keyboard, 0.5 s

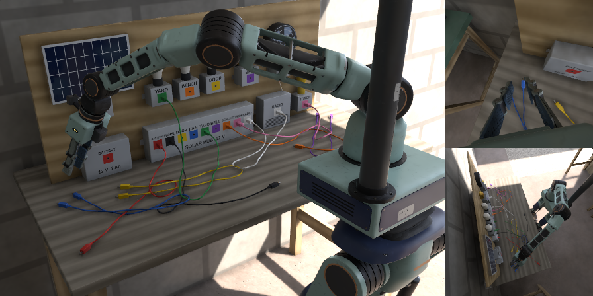R -427 571 1128, -45 87 21, 43 1 90, 32. Base. Camera 684, -1 43 90, 100 3 0

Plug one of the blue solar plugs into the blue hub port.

> a21 f28 s17 q2
